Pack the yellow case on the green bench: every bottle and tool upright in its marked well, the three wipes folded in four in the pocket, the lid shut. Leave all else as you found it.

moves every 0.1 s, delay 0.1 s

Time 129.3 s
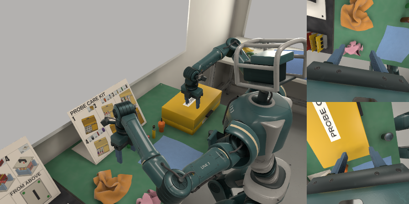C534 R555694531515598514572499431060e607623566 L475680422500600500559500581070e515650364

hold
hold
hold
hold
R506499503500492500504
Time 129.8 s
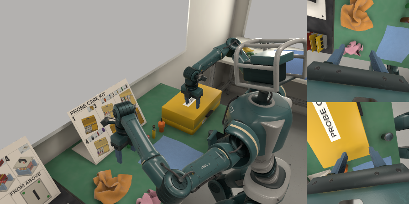C534 R555694531515598514572499431060e607623566 L475680422500600500559500581070e515650364

R513499506499484500509
R516499507499481500500
R515500508499481500504
R514501508499481499500
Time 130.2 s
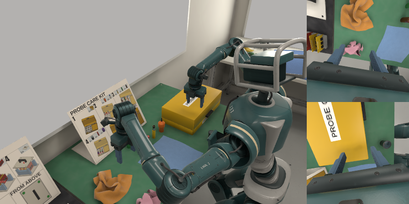C534 R561694534510598516586499449072e614624570 L475680422500600500559500580070e515650364

R515502508499481499504
R515502509499482500500e521503509
R515502509499482500504
R515501508499481500500
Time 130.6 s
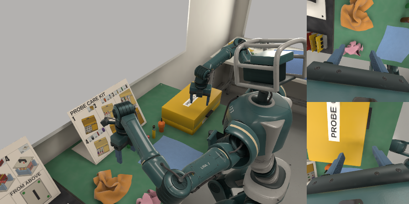C534 R567694538505598517597499476080e623626575 L475680422500600500559500581070e515650364

R515502508499481499504
R515502508499482499500
R514502508499482500504
R514502508500482500500
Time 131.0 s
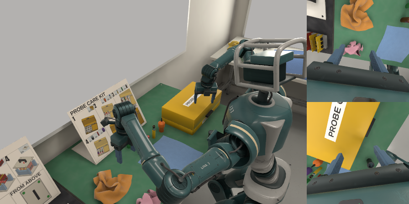C534 R574695541501599516600499505088e634631579 L475680422500600500559500581070e515650364

R515502508499482499505
R515502508499481499500
R515503508499481500504
R514503507499482500500e526510502
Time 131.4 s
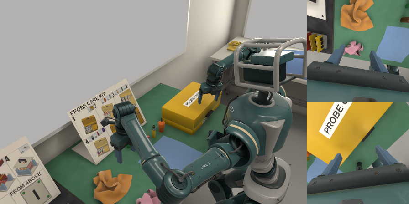C534 R581696545496599515594499533097e645636581 L475680422500600500559500581070e515650364

R513504507499482500504
R512505506500481499500
R511507506500482499503
R510509506499483500500
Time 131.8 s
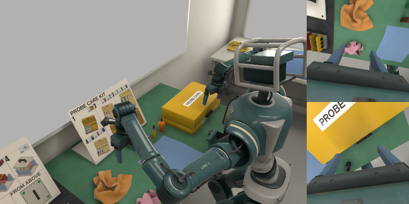C534 R586698548492599512581499558105e655642581 L475680422500600500559500581070e515650364

R509511506499485500500
R509516507500489500500
R508521507501493501500
R506524506501495501500
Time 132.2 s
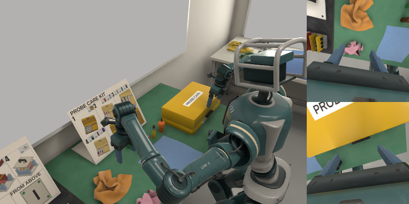C534 R591704551489599510568500573105e664649581 L475680422500600500559500581070e515650364

R503525504500496501500
R501525504500497501500
R500523504501497501500
R500520503501497501500
